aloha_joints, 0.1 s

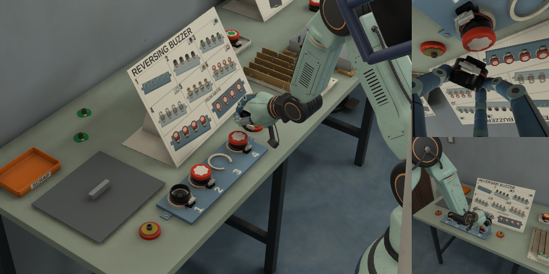R joints 22 32 125 -14 -40 -38, 542 -193 918, 79 -18 -58, 55 61 57, 36, tips 0 -56 147, 10 7 148, -8 6 148. Torso joints 277. Base. Camera -231 1038 1996, 46 -63 -62, -81 -59 1
[0.378, 0.565, 2.182, -0.239, -0.697, -0.658, 0.25, 0.000, -0.056, 0.147, 0.010, 0.007, 0.148, -0.008, 0.006, 0.148, 0.277, 0.000, 0.000, 0.000]

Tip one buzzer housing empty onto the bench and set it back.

[0.448, 0.577, 2.133, -0.270, -0.667, -0.383, 0.15, 0.000, -0.047, 0.147, 0.010, 0.002, 0.146, -0.007, -0.001, 0.146, 0.277, 0.000, 0.000, 0.000]
